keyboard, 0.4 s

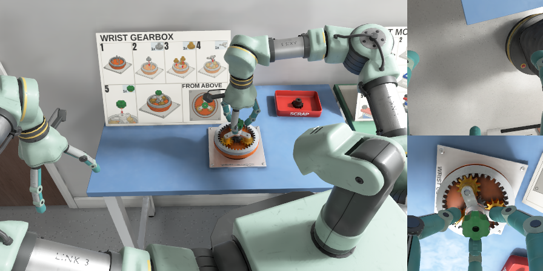R 89 695 700, 0 100 0, 30 0 95, 41, tips 0 -29 147, 25 14 147, -24 14 147. L -343 626 460, 0 100 0, 95 0 31, 142, tips 0 82 147, 71 -41 147, -71 -41 147. Camera 803, -1 73 68, 100 1 0

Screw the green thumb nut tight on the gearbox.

R> w1 q17 x27 thumb 0 7 0 index -6 -4 0 middle 6 -4 0
